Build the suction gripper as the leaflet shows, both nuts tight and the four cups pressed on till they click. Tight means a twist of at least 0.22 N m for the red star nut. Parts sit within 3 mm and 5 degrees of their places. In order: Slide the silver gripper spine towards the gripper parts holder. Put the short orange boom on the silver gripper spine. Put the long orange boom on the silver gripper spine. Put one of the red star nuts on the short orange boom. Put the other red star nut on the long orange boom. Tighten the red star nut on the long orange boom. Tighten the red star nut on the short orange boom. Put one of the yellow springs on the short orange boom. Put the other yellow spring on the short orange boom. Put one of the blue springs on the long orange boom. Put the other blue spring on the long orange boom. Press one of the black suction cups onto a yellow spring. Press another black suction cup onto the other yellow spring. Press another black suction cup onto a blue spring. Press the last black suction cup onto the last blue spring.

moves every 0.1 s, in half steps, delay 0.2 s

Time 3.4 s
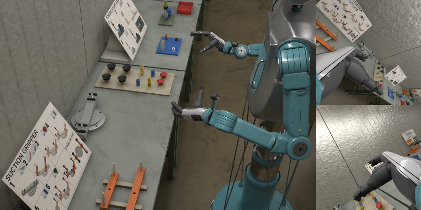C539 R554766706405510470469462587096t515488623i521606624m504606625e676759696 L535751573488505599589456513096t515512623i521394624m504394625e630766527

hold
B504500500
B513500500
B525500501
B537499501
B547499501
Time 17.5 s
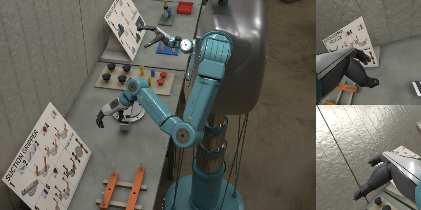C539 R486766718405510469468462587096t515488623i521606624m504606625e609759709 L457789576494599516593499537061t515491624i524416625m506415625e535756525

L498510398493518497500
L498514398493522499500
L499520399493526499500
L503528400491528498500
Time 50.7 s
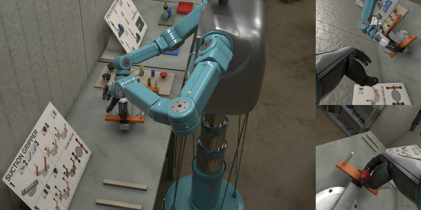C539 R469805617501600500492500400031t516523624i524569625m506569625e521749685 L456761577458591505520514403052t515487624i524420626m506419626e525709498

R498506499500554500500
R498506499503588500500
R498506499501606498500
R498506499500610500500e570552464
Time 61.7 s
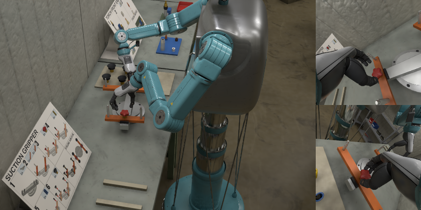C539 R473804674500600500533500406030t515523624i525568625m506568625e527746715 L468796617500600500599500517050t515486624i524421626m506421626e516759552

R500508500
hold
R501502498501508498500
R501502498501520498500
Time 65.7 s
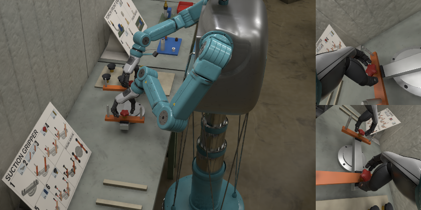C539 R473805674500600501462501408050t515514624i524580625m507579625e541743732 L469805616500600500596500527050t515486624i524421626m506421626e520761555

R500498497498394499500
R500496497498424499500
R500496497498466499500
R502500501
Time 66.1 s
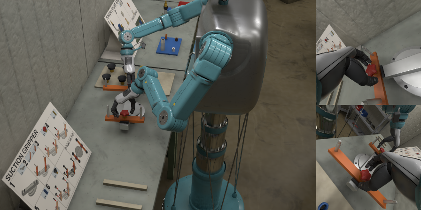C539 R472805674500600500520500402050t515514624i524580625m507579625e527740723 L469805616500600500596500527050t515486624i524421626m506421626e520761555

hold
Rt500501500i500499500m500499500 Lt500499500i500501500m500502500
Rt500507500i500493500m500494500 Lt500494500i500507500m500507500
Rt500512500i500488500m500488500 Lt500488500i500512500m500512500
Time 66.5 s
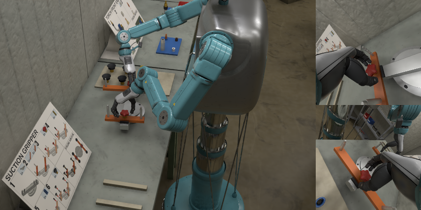C539 R473805674500600500523500403049t515514624i524579625m507578625e527740722 L469805616500600500596500527049t515485624i524421626m506422626e520761555

R500500500502504501500t500512500i500488500m500488500 L499500502500504500500t500489500i500512500m500511500
R500500500502506501500t500504500i499499500m500499500 L499500502500506500500t500496500i500506500m500506500
R500500500500510500500t501516496i498495498m500497497 L500500500500510500500t501492498i499505498m500504498
R498500499498516499500t503530490i498488496m499490495 L500500500500516500500t502478494i498510497m500509496
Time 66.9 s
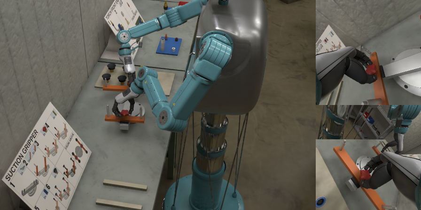C539 R473805674500600501520501402034t515521625i524571626m507570625e527740723 L468805616500600500597500525033t515479625i524430626m506431626e520761554

R500500497500540500500t504535487i498483495m499485494 L500500500500542500500t502476493i498512497m500510496e485482455
R500500497500568500500t504533487 L500500500502572501500t502475493i498513497m499512496
R500500497500586500500t504536486i497480494m500483494 L500498500502592501500t502474492i498514496m499513495
R500500497499592502500t504535486 L499498502500598500500t502471491i498516496m500514495
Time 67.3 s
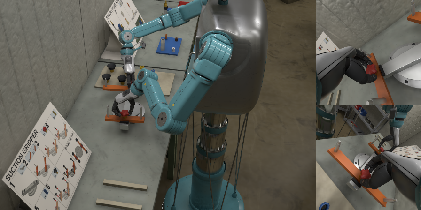C539 R473805674500600501484501401030t515525624i524570625m506569624e533741728 L469805616500600500599500487030t516477624i524431626m506432625e517758545

R500502497499592502500t504534487 L499498502500598500500t502469489i498517495m500515494e459436436
R500502497499592502500t503533487i498482495m499485495 L500498500501598498500t502471490i498516495
R500502497500588500500t503531489i498484496m499486496e550542486 L502500501501596498500t502472491i498515496m500513495
R498502499500586500500t503529490i498485496m500487496 L502498501501590498500t502474492i498514496
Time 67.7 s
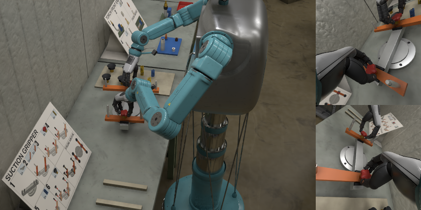C539 R473805674500600501426501433030t515524624i524569625m506569624e545745734 L469805617500600499566499425030t515476624i524431626m506432625e510745532

R498500499499582502500t504528491i498487497m500488496 L501498498501586498500t503476493m500512496
R500502500499578502500t504526492m500489496 L500500497500580500500t503477494i498512497m500512496
R500502500500576500500t503525492i498488497 L498500499500578500500t503478494m500511496
R500502500501580498500t503524493m500490497 L498498499500584500500t502479494i498512497
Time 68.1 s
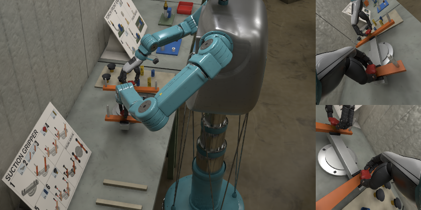C539 R472805674500600500401500485030t515524624i525569625m506569625e553755726 L469805617500600499510499401030t515476624i524431626m506431625e499733532

R500502500501586498500t503523493i498488497 L501498498500590500500t501480495i498512497m500510497
R500502500503590500500 L501498498500594500500
R500502500503588500500e482526408 L501498498500594500500t501479494m500511496
R500502500501558498500 L500498500501562498500
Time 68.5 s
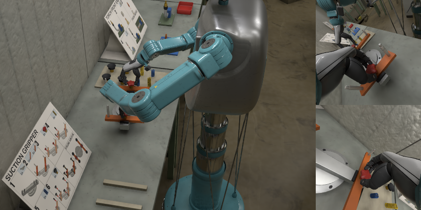C539 R472805674500600500407500538030t515524624i524569625m506569625e555764708 L469805617499600500455500411031t515477624i524431626m506431626e493732543

R500502500501524498500t503525493 L500498500498524499500
Lt501482495i499511497m500510496
Lt501485497i499509498m500508497
L500498500500500500500t501483496i499511498m500509497
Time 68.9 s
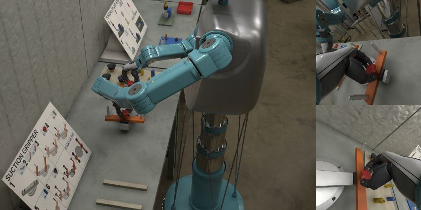C539 R472805674499600500421499561030t515523624i524569625m506569625e553766701 L469805617500600500432500427031t515477624i524431626m506431626e491732550

Lt501480495i498512497m500510496
Rt502514496i499493498m500494498 Lt501489497i499507498m500506498
Rt500501500i500499500m500499500 Lt500499500i500501500m500501500
R500502500500496500500t500499500i500501500m500501500 L501498498500498500500t500501500i500499500m500499500
R500502500500494500500t500499500i500502500m500502500 L500498497500494500500t500501500i500498500m500498500
R500502500500492500500t500499500i500502500m500502500 L498500499500490500500t500501500i500498500m500498500
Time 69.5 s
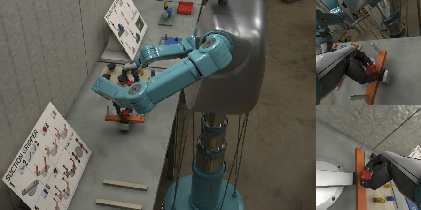C539 R472805674500600500419499559034t515521624i525571625m506570625e552766701 L469805617500600500433500426034t515479625i525429626m506430626e491732550

R500500500500486500500t500498500i500503500m500503500 L500500500500486500500t500502500i500497500m500498500
R500500500500468500500t500492500i500507500m500508500 L500500500500466500500t500507500i499492499m500492499
R500500500500438500500i499507500 L500500500500430500500i499491499
R500500500500418500500t500495500 L498502499499406502500i499495500e525492425
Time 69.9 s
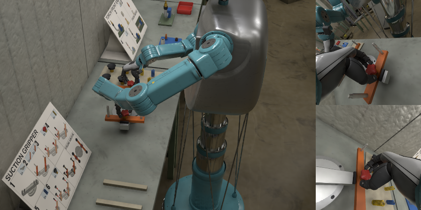C539 R472805674500600501410500544044t515517624i525576625m506576625e553765705 L469805617500600500449500414044t515483625i524423626m506424625e492733546

R500498500500416500500t500499500 L501500498500404500500i500499500
R500498500498422499500 L502498501503412500500e537516448
R500498500497424500500 L503500503503414500500e559554462
R500498500497424500500 L503500503503412500500e576580482
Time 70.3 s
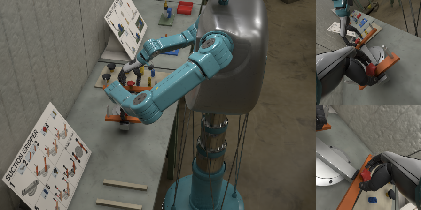C539 R472805674500600501401500486050t515514624i524579625m506579625e554758721 L469805617500600499514499401050t515486624i524421625m506421625e498733533

R500498500498420499500 L500500500502408501500e580584500
R500500500498412499500 L497502497500398500500
R499500502498408499500m501500500 L496502499499390502500
R497498500498406499500 L497500500499388502500
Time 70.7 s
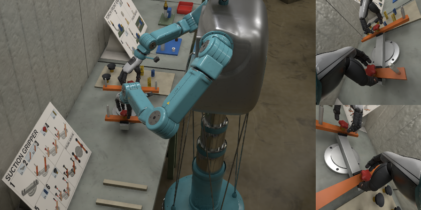C539 R473806674500600501427501431050t515514624i524579625m506579625e547747732 L469805617501600500575500434050t515486624i524421625m506421625e514749532

R497498500498404499500 L498500499499386502500
R498498499497402500500 L501500498498386499500
R500498497497402500500 L503502500498404499500e526536595
R500498497500402500500 L503502500497446500500
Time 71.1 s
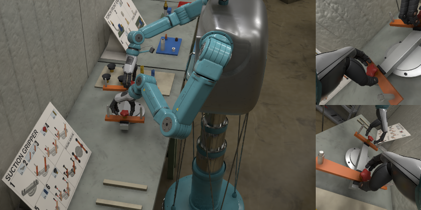C539 R473806674500600501480501402050t515514624i524579625m507579625e535741730 L468805616500600501600500500050t515486624i524421625m506421625e525763550

R500498497500418500500
R500498497501454498500
hold
hold
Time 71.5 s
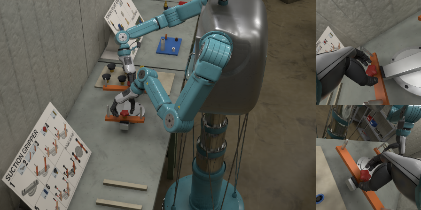C539 R473805673500600500535500406050t515514624i524579625m507579625e524738720 L468805616500600501597500524050t515486624i524421625m506421625e526765557

R502500501500500500500
hold
hold
Rt501505500i500496500m500496500 Lt500495500i500504500m501504500
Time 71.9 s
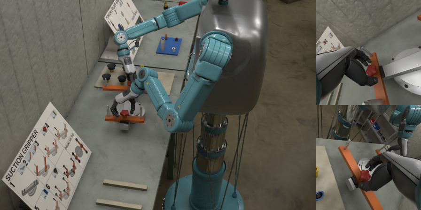C539 R473805674500600500536500407050t515514624i524579625m507579625e523738720 L468805616500600500597500524050t515486624i524421625m506421625e526765557

R499500502500502500500t501510500i500490500m500490500 L500500500500502500500t500489500i500510500m501510500
R500500500500506500500t500512500i500488500m500488500 L500500500500504500500t500488500i500512500m500512500
R500502500500508500500t500503500i500499500m500499500 L500500500500508500500t501497500i500502500m500501500
R500502500500512500500t501514497i499496499m499496498 L500500500500512500500t501487497i499504499m500503498
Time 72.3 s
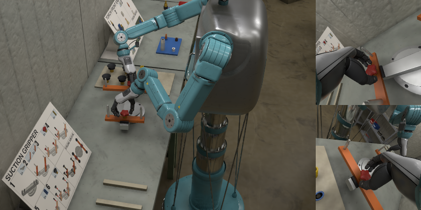C539 R473805674500600500534500406035t515521625i524571625m507570625e524738720 L469805616500600500598500522034t515479625i524429625m507429625e526765556

R500500500500520500500t503529491i498489497m499490496 L500500500500522500500t503473491i498510497m500510496
R500500497500550500500t505536486i498483495m499484494 L498500499500550500500t503464486i498517495m499516494
R500500497500580500500i498483495 L497500500500578500500
R500500497500594500500t505536486i498480494m500483494 L497498500502592501500t503464486i498519495m499518494e464454414
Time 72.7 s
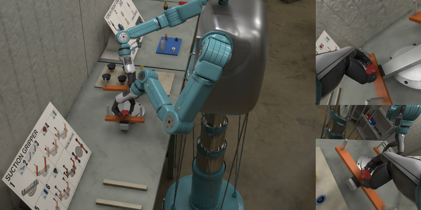C539 R473805674500600501507501400030t515524624i524570625m506569624e528740724 L469805616500600500600500494030t516475624i524430625m506430624e525763550

R500500497500596500500 L497498500502596501500
R500500497499594502500t504535487i497481495 L497500500500594500500t503465486m500517494
R500500497497594500500t504531489i497484496m499486495e562534506 L499500502501592498500t502469489i498515496m500514495
R500500497497594500500t504529490i497485496m499487495 L500500500501594498500t502471490i498514496m501512496
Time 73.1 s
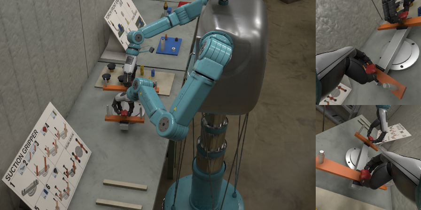C539 R473805674500600501442501419030t515524624i524570625m507569625e541742734 L469805617500600499574500432029t515475624i524431625m505431625e517753535

R498502499499596502500t504527491i498486496m499488496 L500500500501596498500t502473491i498513496
R498502499500594503500t504525492i498487496m500489496 L500500500501592498500t502475492i498512497m500511496
R498500499502592501500t503524493i498488497m500490497 L500500500501588498500t502477493i498511497m500510496
R497502500500592500500 L500500500500590500500i498511497
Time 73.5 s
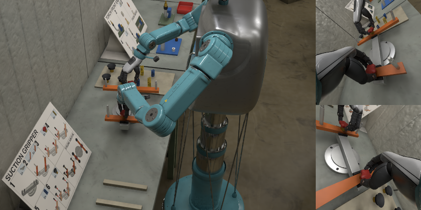C539 R473805674500600500406500466030t515524624i524569625m506569625e552753728 L469806617500600499523499403030t515476624i524431625m506430625e504740531

R499502502500596500500 L500500500500592500500t501477493
R499502502502598501500 L500500500500594500500t501475492i498513496m500512496
R499502502502596501500t504526492i499486496m500489496 L502500501500594500500t502473491i498514496m500513496
R500500500502570501500 L502498501500568500500t503472491m500514496
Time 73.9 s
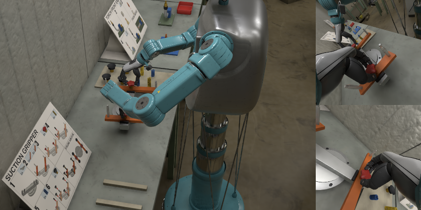C539 R472805674500600500406500533031t515523624i523570625m506569625e554764710 L469806616500600500457500409030t514475624i524430625m506430625e496737542

R500500500503532500500t504527491 L500498503500532500500i498514496
R500500500501508498500 Lm500514495
L502498501m500513495
Rt503525493i498488497 Lt502475492i498512497m500512496
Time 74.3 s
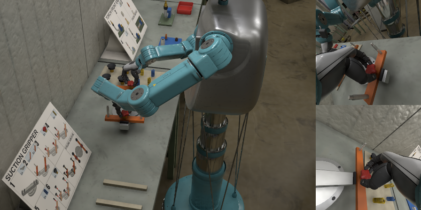C539 R472805674500600500420500561030t515524624i525569625m506569625e553766700 L469805616500600500432500427030t515476624i524431625m506430625e493736551

Rt501511498i499495499m500495499 Lt501488498i499505499m500505499
Rt500499500i500501500m500501500 L502498501500498500500t500501500i500499500m500500501
R500502500500496500500i500501500 L500500500500496500500i500499500m500499500
R500502500500494500500t500499500i500502500m500502500 L500500500500494500500t500501500i500498500m500498500
R500502500500490500500t500499500i500502500m500502500 L500500500500488500500t500501500i500498500m500498500
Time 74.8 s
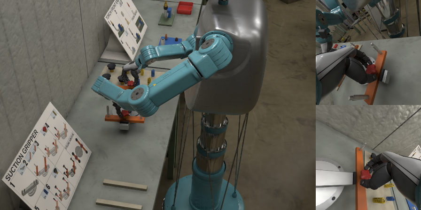C539 R472805674500600500419500559034t514521624i525571625m506570625e553766700 L469805617500600500433500426034t514478624i524429625m506429625e493736550

R500500500500484500500t500497500i500504500m500504500 L500500500500482500500t500503500i500496500m500496500
R500500500500454500500t500492500i500507500m500509500 L500500500500454500500t501508499i500492500m500492500
R500500500500418500500t501493500i499506500m500507500 L498502499500418500500t501507500i500494500m500494500
R500500500500400500500t501496500e506458607 L498502499500400500500t501504500
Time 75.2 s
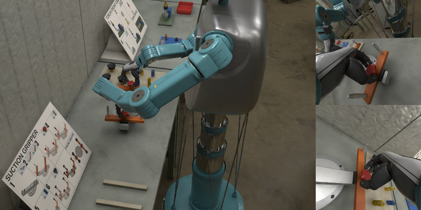C539 R472805674500600500411500545042t514518624i525575625m506575625e554765705 L469805617500600500447500415042t514482624i524425625m506424625e495737546

R501498498499398502500 L502500501500398500500t500501500e544516433
R500498500497398500500i500501500 L503498503502398501500e565546455
R500500500498398499500m501500500 L502498501502400501500e583570480
R500498500498400499500 L498500499502400501500
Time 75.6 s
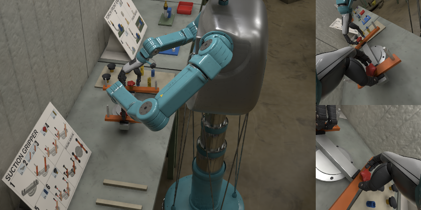C539 R473806674500600501404500473050t515514624i524579625m506579625e553755726 L469806617501600499517499402049t515486624i524421625m506421625e505742533

R500498500498402499500 L498500499502400501500
R497498503498404499500 L496500499500400503500
R497498503498404499500 L496500499499400502500
R498496499497400500500 L498500499499398502500
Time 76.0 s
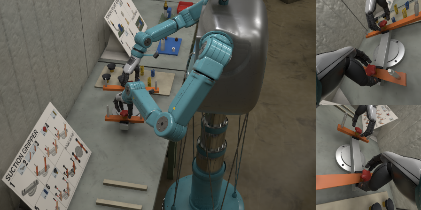C539 R473806674500600502453502412050t515514624i524579625m507579625e542743733 L468805617501600501584500445049t515486624i524421625m506421625e521756536

R500498497497396500500 L501500498499394502500
R500498497498396499500 L501502498497394500500e533536606
R500498500498426499500 L503502500497426500500
R500498500501468498500 L500500500497468500500e498504532
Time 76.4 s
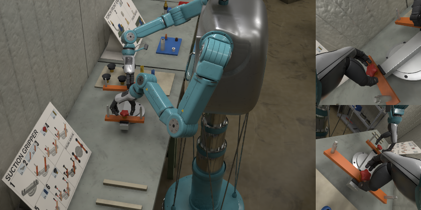C539 R473806674499600500516500401050t515514624i524579625m507579625e528739724 L468805616500600501600499509049t515486624i524421625m506421625e530766555

hold
hold
R498500499500500500500 L502500501500500500500
hold
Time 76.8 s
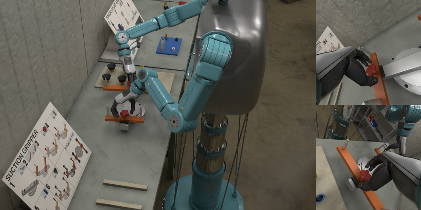C539 R473805674500600500530500405050t515514624i524579625m507579625e525739721 L468805616500600500597500523049t515486624i524421625m506421625e530767559

Rt500505500i500496500m500496500 Lt500495500i500504500m500505500
R500500500500502500500t500510500i500490500m500490500 L500502500500502500500t500490500i500510500m500510500
Rt500512500i500488500m500489500 L500502500500504500500t500488500i500512500m500512500
R502500501500504500500t500502500i500499500m499500500 L500500500500506500500t500498500i500501500m500501500
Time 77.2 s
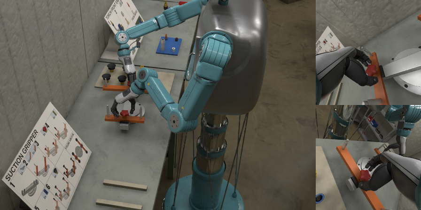C539 R473805674500600500530500404038t515520624i524573625m507573625e525739721 L468805616500600501597500523037t515480624i524428625m506428626e530767559

R500500500500508500500t501511498i499497499m499498499 L500500500500508500500t501488498i499504499m500504498
R500500500500514500500t502526492i498490497m499492496 L500500500500512500500t502474492i498511497m500511495
R500500500500532500500t504536486i498483495m500485494 L500500500500530500500t503464486i498517495m499517493
R500500497500568500500t504534487m500487495 L498500499500568500500
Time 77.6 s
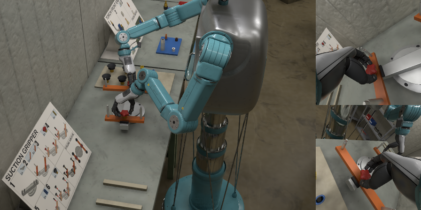C539 R473805674500600501524501403032t515523624i524571625m506570624e526739723 L469806616500600500599500517031t516476624i524430625m506430625e530767557

R500500497500596500500t504535486i498480494m500484494 L497498500500598500500t503464486i498519494m500519493e461460405
R501500496500604500500e576520543 L497498500500608500500
R501500496497604500500i497481495m499484495e582548512 L499498502502608501500t503467487i497518495m500517494
R500500497497606500500t505534487i496483495m499485495e584566485 L502498501503606500500t503468488i497516496m499516494
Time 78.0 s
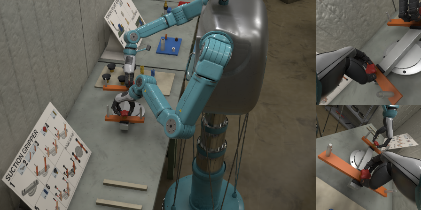C539 R473805674500600502456502410030t513524624i525569625m506569624e538742732 L469806616500600499586499448029t515476624i525431625m506431625e523759541

R498502499499606502500t506532489i497485496m500487496 L502500501501606498500t503471490i498514496m500514495
R498502499500602503500t506530490 L500500500501602498500t503473491i498513496
R498500499500600500500t505528491i498486497m500489497 L500500500501598498500t502475493i498512497m501513496
R498502499500598500500t505527492i498487497 L500500500500596500500t502476493m500512496
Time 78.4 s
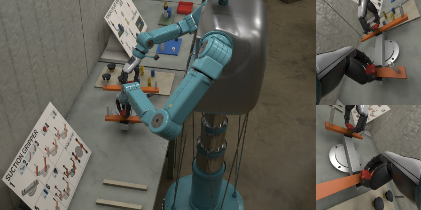C539 R473805674500600500407500464030t514524624i525570625m506569624e553754727 L469806616500600499526499404030t515476624i524431625m506430625e509745532

R498502499502598501500t505526492m500490497 L500498500500596500500t502477493
R500502500502600501500t504525493i498488497m500491497 L500498500501600498500i498511497
R500502500500606500500t504524493e484528399 L500500500501606498500i498512497
R500502500500586500500e469510434 L502498501501586498500t502475492m500513495
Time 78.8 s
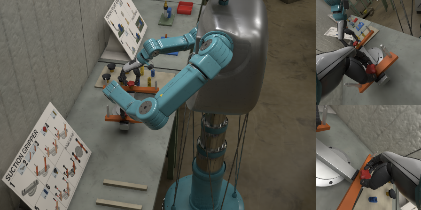C539 R473805674500600500406500535030t515523624i525570625m506568624e557766708 L469806616500600500456500410030t515476624i524430625m506430625e499740541

R500502500503544500500 L502498501500544500500i498513497
Rt504526492 Lt502474492
hold
hold
